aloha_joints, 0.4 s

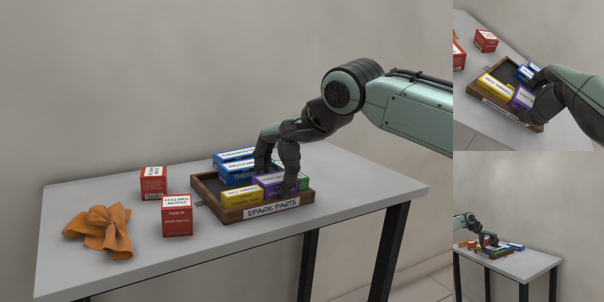R joints 7 -10 110 -11 -57 15, 537 -77 53, 12 -6 -99, 93 -34 13, 48, tips 20 23 149, 31 90 150, 8 90 150, -13 52 67. Torso joints 786. Camera 186 427 339, 65 -67 -35, -71 -70 1
[0.130, -0.171, 1.914, -0.196, -0.987, 0.261, 0.42, 0.020, 0.023, 0.149, 0.031, 0.090, 0.150, 0.008, 0.090, 0.150, -0.013, 0.052, 0.067, 0.786]

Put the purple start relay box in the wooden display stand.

[0.130, -0.171, 1.914, -0.196, -0.988, 0.260, 0.48, 0.020, 0.018, 0.149, 0.031, 0.094, 0.150, 0.009, 0.094, 0.150, -0.013, 0.052, 0.067, 0.786]
